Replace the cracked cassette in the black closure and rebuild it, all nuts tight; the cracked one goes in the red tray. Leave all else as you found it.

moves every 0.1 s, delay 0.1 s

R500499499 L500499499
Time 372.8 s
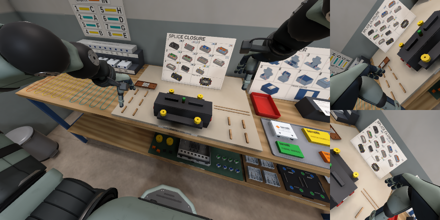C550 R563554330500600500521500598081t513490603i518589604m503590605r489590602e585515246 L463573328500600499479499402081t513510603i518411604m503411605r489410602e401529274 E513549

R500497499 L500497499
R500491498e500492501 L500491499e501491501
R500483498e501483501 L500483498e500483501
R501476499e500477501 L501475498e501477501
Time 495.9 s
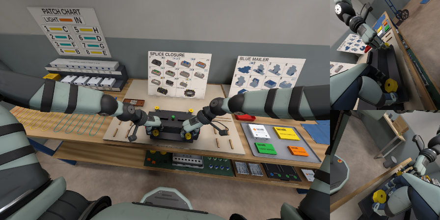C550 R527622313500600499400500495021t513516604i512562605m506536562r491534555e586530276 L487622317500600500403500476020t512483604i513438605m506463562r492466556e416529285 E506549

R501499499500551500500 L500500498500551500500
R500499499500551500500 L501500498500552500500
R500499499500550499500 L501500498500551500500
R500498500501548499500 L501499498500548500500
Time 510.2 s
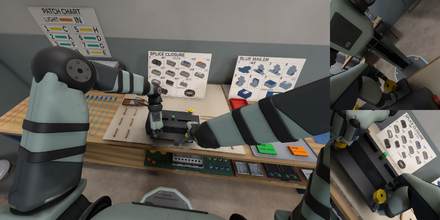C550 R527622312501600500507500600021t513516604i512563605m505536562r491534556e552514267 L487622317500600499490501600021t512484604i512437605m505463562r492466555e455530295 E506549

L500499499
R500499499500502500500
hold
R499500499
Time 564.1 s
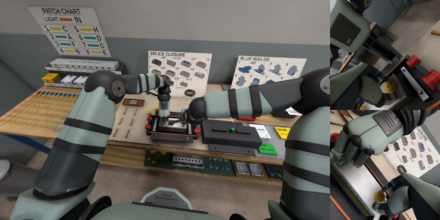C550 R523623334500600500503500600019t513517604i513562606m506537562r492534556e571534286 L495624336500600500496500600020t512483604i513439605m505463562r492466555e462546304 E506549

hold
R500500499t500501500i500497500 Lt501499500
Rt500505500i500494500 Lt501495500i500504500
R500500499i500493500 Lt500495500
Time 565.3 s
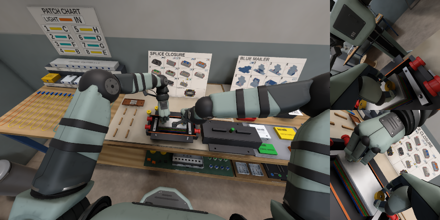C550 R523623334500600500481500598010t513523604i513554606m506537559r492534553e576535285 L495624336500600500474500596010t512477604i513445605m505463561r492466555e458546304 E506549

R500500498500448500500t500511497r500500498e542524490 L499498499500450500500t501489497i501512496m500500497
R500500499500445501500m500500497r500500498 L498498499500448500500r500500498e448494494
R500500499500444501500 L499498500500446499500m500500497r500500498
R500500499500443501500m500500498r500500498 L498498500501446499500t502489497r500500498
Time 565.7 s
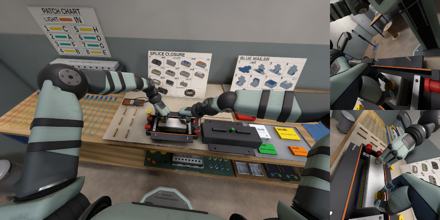C550 R523623334500600500419500559010t513524604i514554606m506537556r492534551e592543281 L495624336499600499416500554010t512476604i513445605m505463558r492466551e439542303 E506549

R500500498500443500500m500500498 L498498500501446500500
R500500499499444500500 L499498500500445500500m500500498r500500498
R501500499499444500500t501511497m500501498r500501498 L499498500500445499500
R501499499500444500500 L499498500500446499500
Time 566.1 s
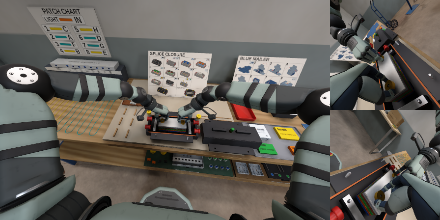C550 R523623334500600500402500482010t513524604i514554606m506537554r492534549e586545286 L495624336500600499402499478009t513475604i513444605m505463555r492466549e423539297 E506549

R501499499500444500500 L500498499500446500500i502512497m500500498r500499499
R501499499500445499500 L500498499501446500500
R501499499500446499500r500501499 L501498499501448500500
R501499499500452499500 L501498499501454500500
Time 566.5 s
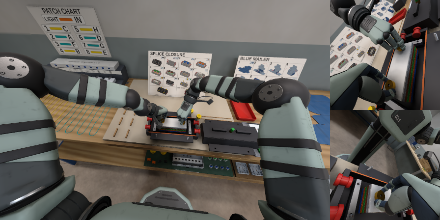C550 R523623334499600500444500417010t513524604i514555606m506538553r492535547e564545294 L495624336500600499445500416009t514475604i513444605m505463553r492465548e428532294 E506549

R501499500500460499500 L501498499500461500500t499491497i501513496m500499499r500499499
R501499500500474499500 L501498499500474500500
hold
R500499500501498500500
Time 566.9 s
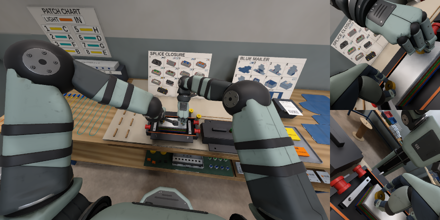C550 R523623334500600499490499400010t512524604i514555606m506538553r492536547e547547295 L495624336500600500489500401010t513476604i513445605m505462552r492464547e447527293 E506549

Lt501489497
R500499499500500500500t503510498
hold
hold
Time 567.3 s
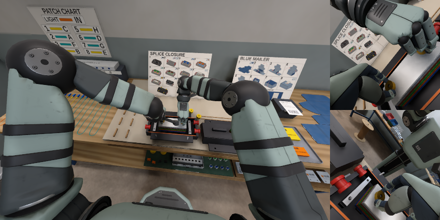C550 R523623334499600499492499400010t513524604i514555606m506538553r492536547e546548295 L495624336500600500490500401010t513476604i513445605m505462552r492464547e448527293 E506549

hold
Rt502509497i501486496 Li502511497
R501499499501502499500t501505499i500493498 Lt501495499i501505499
Rt500499500i501500500 Lt500501500i499500500
R500499500501502500500i501501500 Li500499500
R500499499
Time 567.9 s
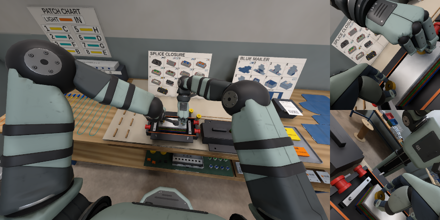C550 R523623334500600499491499400012t513523604i514556606m506538553r492536547e546547295 L495624336500600500490500401012t513478604i512444605m505462552r492464547e448527293 E506549

Rt500499500i500500499 L501499498500501500500t500501500i500499500
R500499499500502500500t500498500i500501500 Li500499500
R500499499500503500500t500495500i500505500m500500501r500500501 L501500499500503500500t500504500i500496500
R500500499500507500500i499505500m500499505r500499504 L500500499500507500500t500503500i500497500
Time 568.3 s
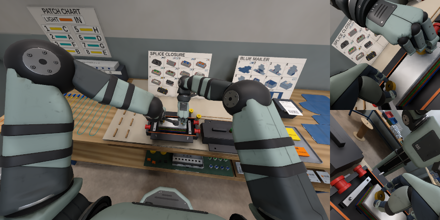C550 R523623334500600500489500401013t513522604i514558605m506538553r492536547e547547295 L495623336500600500489500401014t513479604i513443605m505462552r492464547e448527293 E506549

R500500499500521500500i499503499r500498505 L500499499500520500500t500503500m500501503r500501502
R500500498500536500500i499500500m500500505r500498506 L499499499500535500500i500499500m500501506r500501504
R501500498500545500500t500499500m500500505r500499505 L499499500500545500500m500501507r500501504
R500499499500549500500 L499500500500550500500m500500506r500501505
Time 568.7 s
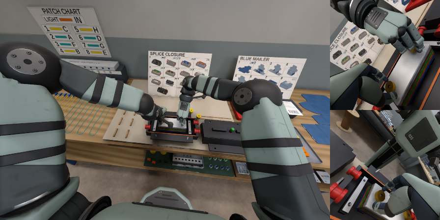C550 R523623334500600500461500408019t513518604i513562605m506537558r492534552e554546295 L495623336500600499462499408018t513482604i513440605m505463555r492465549e438529293 E506549

R501499499500551500500m500500503 L500500500501552500500m500500504r500501504
R501499499500552500500 L500499499501553500500r500501503e479520507
R501499498500552500500 L500499499500552500500r500500502
R501499499501552500500 L500500499500552500500t500501500m500500501
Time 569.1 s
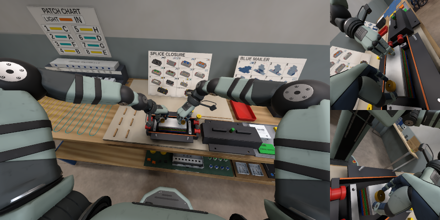C550 R523623334500600500410500457019t513518604i513561606m506537562r492534555e576544290 L495623336500600500410500457018t513482604i513439605m505463561r492466554e423536295 E506549

R500499499501551500500 L500500499500552500500
R500499499500551500500 L501500498500552500500
R500499499500552500500 L501500498500552500500
R500499500501552500500 L500500498500552500500
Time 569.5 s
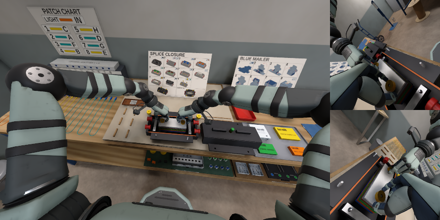C550 R523623334500600499408500539019t513518604i513561606m506537562r492534555e591542281 L495624336500600500408500539019t512483604i513439605m505464562r492466555e434541301 E506549

R500499500501552500500 L500499498500552500500
R499499499501551499500 L500500498500552501500
R499499499501552499500 L499500497500552501500
R499498500501551500500 L499500497500551500500
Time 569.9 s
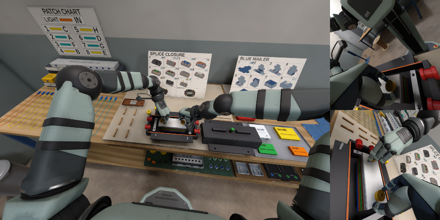C550 R523623334500600499450501587019t513518604i513561606m506537562r492534555e586537281 L495624336500600500451500587019t512483604i513439605m505464562r492466555e449544304 E506549

R499498500501545500500 L499500498500545500500
R498498500501536500500 L500499498500535500500
R499500499500521500500 L500499498500520501500
R499500499500508500500
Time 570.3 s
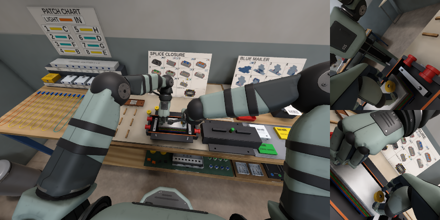C550 R523623334500600500512500599019t513518604i513561606m506537562r492534555e565531285 L495623336500600500513500599019t512483604i513439605m505464562r492466555e466547303 E506549

L500500499500501500500
R500499499
Rt500501500i500497499 Lt500499500i500502500
Rt500504500i500494499 Lt500496500i500505500
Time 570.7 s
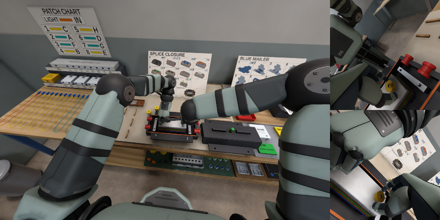C550 R523623334500600500519500598019t513518604i513561606m506537562r492534555e562531285 L495623336500600499520501598019t512483604i513439605m505464562r492466555e468548303 E506549

R499500498i500495500
Rt500504500i500496500 Lt500496500i500505500
Rt500504500i500496500 L500500499501499500500t500497500i500505500
R500499498500499500500i500495500 Lt500497500i500505500
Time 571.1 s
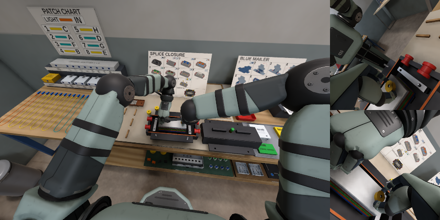C550 R523623334500600500518500598012t513522604i513556605m506537562r492534555e562531285 L495624336500600499519500598012t513479604i513444606m505464562r492466555e468548303 E506549

Rt500501500i500498500 L499500499500499500500t500497501i500501500
R500499499500497500500t500505499i501494498m500500499 L499500499500497500500t500499500i500504499
R500500499500493500500t500509497i502488496m500500497r500500498 L500500499500493500500t501494498i501509497m500500499r500500499
R500500499500480500500t501511497i502487496 L500499499500480500500t501489497i502514496m500500497r500500497
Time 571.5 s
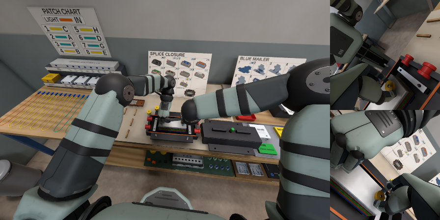C550 R523623334500600500516500599011t513523604i513555606m506537562r492534555e563531285 L495624336500600500517500599011t512478605i513445606m505463562r492466555e467548303 E506549

R499500498499465500500t500512497i502487496m500500497r500500497 L500499499500465500500t501488497i502514496
R500500498499455500500m500500497e557517491 L499499500500454500500m500500497
R500500498500450500500r500500498 L499498500500449500500t502489497m500500497r500500498
R500500499500448501500m500500497r500500498 L499498500500448500500r500500498
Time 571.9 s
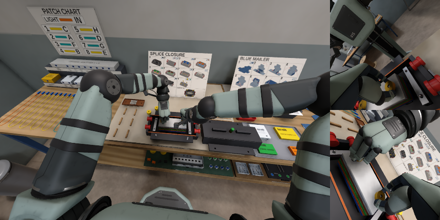C550 R523623334500600499465501594009t513524604i513555605m506537558r492534552e584536281 L495624336500600500465500594009t512477604i513446606m505463559r492466552e451544304 E506549

R500500499500447500500 L499498500500448499500m500500497r500500498e449492495
R500500499500447500500m500500498r500500498 L499498500500448499500
R499500499500448500500m500500498r500500498 L498498500501448500500m500500498r500500498
R500500499500448500500 L498498500501448500500m500500498e460495487
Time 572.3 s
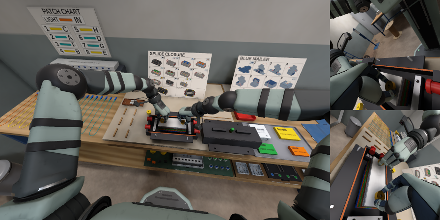C550 R523623334500600500415500552009t513524604i513555605m506537555r492534550e590541281 L495624336500600499415500553010t513477604i513446606m506463556r492466550e436541302 E506549

R500500499500448500500 L498498499500448499500
R500499499499448500500m500501499r500501499 L498498499500448499500m500499498r500499498
R500499499499448500500 L499498499500448500500
R500499499500448500500 L499498499500448500500
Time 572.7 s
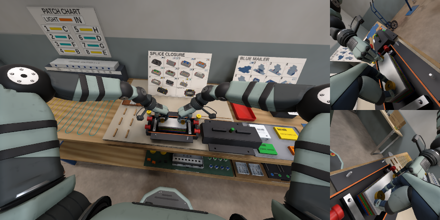C550 R523623334500600500402500480009t513524604i513555605m506537554r492534548e581543287 L495624336500600499402500480010t513476604i512445606m506463554r492466548e422539296 E506549

R500499499500448500500 L500498498500448500500
R500499499500449500500r500501499 L500498498501448500500r500499500
R500499499500450500500 L501498498501450500500
R500499498500456500500 L501498498500456500500e551487499
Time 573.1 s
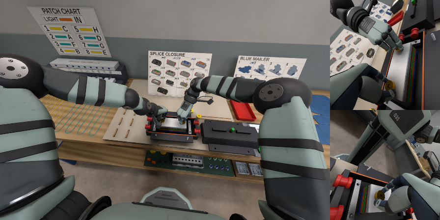C550 R523623334500600500442500419010t514524604i513555605m506538553r492535547e561545294 L495624336500600499442500419010t513476604i512446606m506462553r492465547e430532294 E506549

R500499499500464500500 L501498498500464500500
R500499499500479500500 L501498498500479500500
L501498498501492501500
hold
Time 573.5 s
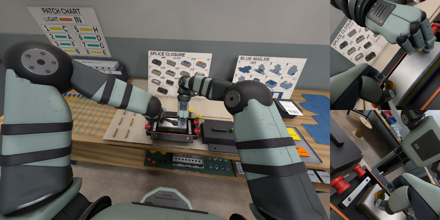C550 R523623334500600499490499401010t513525604i513555605m506538553r492536547e547548295 L495623336501600500489500401010t513477604i513446606m506462553r492464547e447528293 E506549

hold
Rt500508498i502490497r500501500 Lt501492498i502511497
Rt500503499i501497499r500501500 Lt500497499i500504499
Rt500499500i500501500r500499500 L501498498499501500500t500501500i500499500
R501499498501501500500r500499500
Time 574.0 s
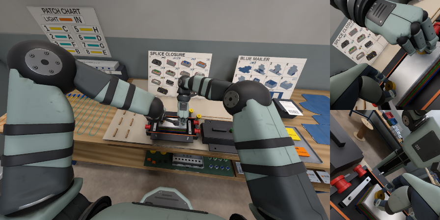C550 R523623334500600500490499401011t514524604i513557605m506538553r492536547e547547295 L495623336500600500489500401012t512478604i512444606m506462553r492464547e448527293 E506549

Rt500499500 L500499499500501500500t500501500i500499500
R500499499500501500500t500499500i500501500
R500500499500503500500t500497500i500503500 L499500499500502500500t500503500i500497500
R500500499500507500500t500495500i500505500m500499503r500499502 L500500499500506500500t500506500i500494499m500501503r500501502
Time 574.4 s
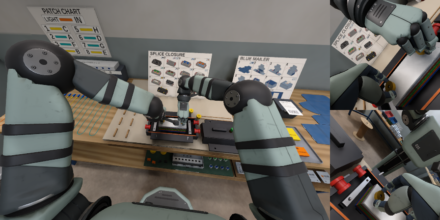C550 R523623334500600500489500401013t514522604i513558605m506538553r492535547e547547295 L495623336500600500488500401013t512479604i512443606m506462553r492464547e447527293 E506549

R500499498500520500500t499495500i500503500m500500505r500499504 L500499499500520500500i500495499m500500505r500501504
R500500498500533500500r500499506 L499499499500535500500t500502500m500500505r500502505
R500500499500543500500m499500505 L498499499500545500500m500500505r500501505
R500499499500547500500m499499504r500500504 L499500499500549500500m500501504r500501504e451522504
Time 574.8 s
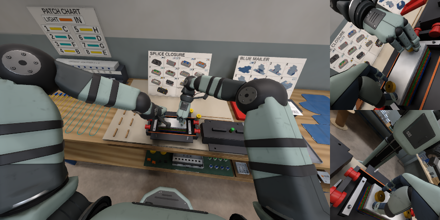C550 R523623334500600500456500410020t513517604i513561605m506538558r492534552e554546295 L495623336500600499454499411020t512483604i512438605m506463558r492466552e437529294 E506549

R501499499500549500500m500499504r500500503 L500499500501551500500i500501500m500501504r500500503
R501499498500549500500m500500502e550498486 L500499500501552500500
R501499498500548500500m500500501 L501499500500552500500
R501499499501548500500 L501500499500552500500
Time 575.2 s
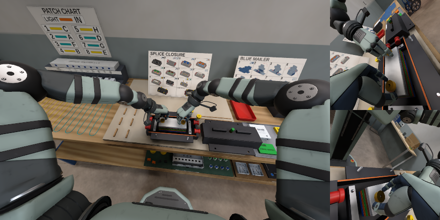C550 R523623334501600500405500469020t513517604i513561605m505537562r492534555e579543289 L495623336500600500404500473019t512483604i512439605m506464562r492466555e422538296 E506549

R500500499501549500500 L500500499500551500500
R500499499501549500500 L500500498500551500500
R500499499500549500500e518498487 L500500498500551500500
R500499499500549500500 L500500498500551500500
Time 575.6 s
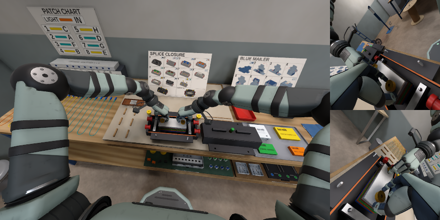C550 R523623334501600500405501530020t513517604i513561605m505537562r492534555e589542283 L495623336500600500407500537019t512483604i512439605m506464562r492466555e429540300 E506549

R500499500501549500500 L500500498500551501500
R499499499501549500500 L500500497500551501500
R499499499501549500500 L500500497500552500500
R499498499501548500500e458484511 L499499498500550500500
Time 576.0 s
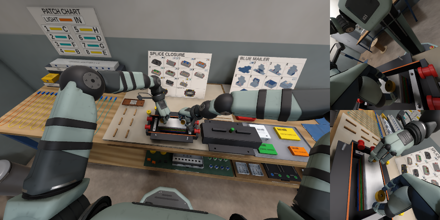C550 R523623333500600499447501585020t513517604i513561605m505537562r492534555e588538280 L495623336500600500456500590019t512483604i512439605m506464562r492466555e448544304 E506549

R498498500501542500500 L499500498500544500500
R499499500501534500500 L500500498500535500500
R499499500500520500500 L500500498500520501500
R499499499500508500500
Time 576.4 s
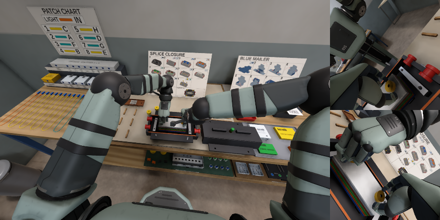C550 R523623334500600500499500600020t513517604i513561605m505537562r492534555e572532284 L495623336500600500513500599019t512483604i512439605m506464562r492466555e466547303 E506549

L499499499
hold
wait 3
R499500498
hold
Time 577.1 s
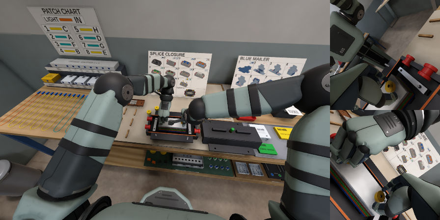C550 R523623333500600500502500600020t513517604i513561605m505537562r492534555e568532284 L495623336500600500515500599019t512483604i512439605m506464562r492466555e467547303 E506549

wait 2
Rt500503500i500496500 Lt500497500i500502500
Rt500505500i500495500 Lt500496500i500504500
R500499499500499500500i500495500 Lt500496500
Rt500504500i500494500 Lt500496500i500504500
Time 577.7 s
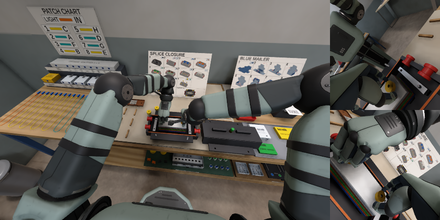C550 R523623333500600500502500600015t513520604i513558606m505537562r492534555e569532284 L495623336500600500515500599015t512480604i512441605m506464562r492466555e467547303 E506549

Rt500504500i500494500 Lt500497500i500504500
R499499499500499499500i500499499 L500500498500499500500t500497500i500504500
R499499498500497499500t500501500i501496499 L500500498500497500500t500501500i500502500
R499500498500493500500t500505499i501491498m500500499r500500499 L499499498500493499500t501496499i501503499m500500499
